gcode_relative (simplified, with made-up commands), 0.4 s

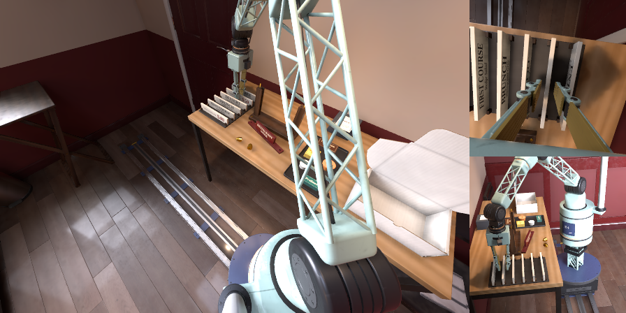R 962 64 904, 0 0 -100, 66 -75 0, 34. Base. Camera 53 202 1475, 59 -7 -81, -12 -99 0

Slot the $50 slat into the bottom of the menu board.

G91 G1 X0.0 Y0.0 Z0.0 A0.0 B0.0 C0.0 S0.0
